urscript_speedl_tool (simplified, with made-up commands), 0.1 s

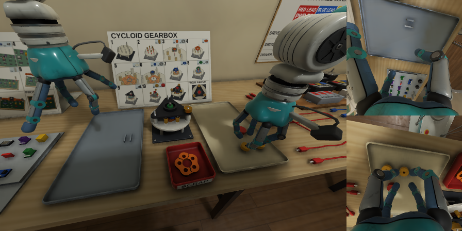R 205 234 204, -1 100 0, -89 -1 46, 33, tips 0 -23 123, 23 0 123, 0 23 123, -23 0 123. L -215 154 232, -1 100 0, 91 1 -42, 62, tips 0 37 123, 96 0 108, 0 -38 123, -95 0 110. Base. Head -10 38. Camera 285, 0 62 79, 100 0 0

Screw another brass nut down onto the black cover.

right: speedl(in_tool([0.000, 0.001, 0.030, 0.00, -0.01, 0.61]), a=5)
right: rq_move(189)
right: set_thumb([0.000, 0.000, 0.000])
right: set_index([0.000, 0.000, 0.000])
right: set_middle([0.000, 0.000, 0.000])
right: set_ring([0.000, 0.000, 0.000])
left: speedl(in_tool([0.000, 0.000, 0.000, 0.00, 0.00, 0.00]), a=5)
left: rq_move(130)
left: set_thumb([0.000, 0.000, 0.000])
left: set_index([0.000, 0.000, 0.000])
left: set_middle([0.000, 0.000, 0.000])
left: set_ring([0.000, 0.000, 0.000])
set_base([0.000, 0.000, 0.00])
set_head([0.00, 0.00])
